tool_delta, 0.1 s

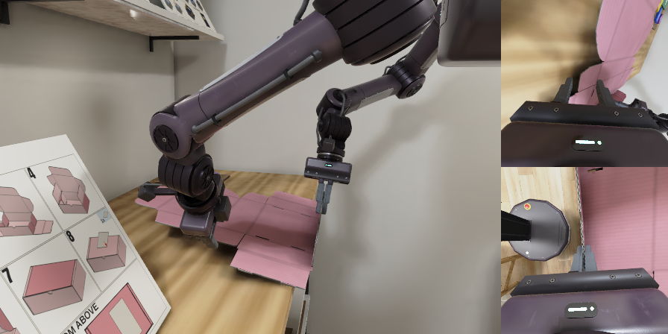R 180 293 915, -17 93 -32, -97 -10 22, 3. L -64 274 712, 15 72 68, 16 -70 70, 46. Base. Camera 1137, 0 20 98, 100 -2 0

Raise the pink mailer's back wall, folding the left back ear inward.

R498498504498500499497 L504496508499499500493 B500500500
